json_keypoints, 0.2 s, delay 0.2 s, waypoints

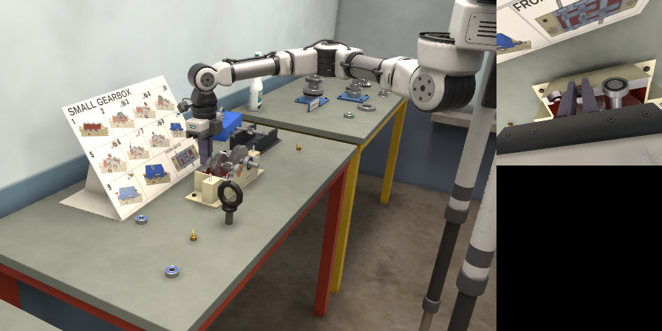R 792 -22 72, -6 2 -100, -19 -98 0, 11. Base. Camera 359 1086 569, 25 -88 -40, -96 -29 5
{"arm": {"points": [799.0, -24.3, 191.9, 794.6, -7.3, 72.2, 788.8, -37.3, 72.1]}, "base": [0.0, 0.0, 0.000]}

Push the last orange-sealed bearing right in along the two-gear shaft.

{"arm": {"points": [784.8, -19.7, 187.3, 776.3, -2.4, 67.9, 770.6, -32.5, 67.8]}, "base": [0.2, 0.0, 0.000]}
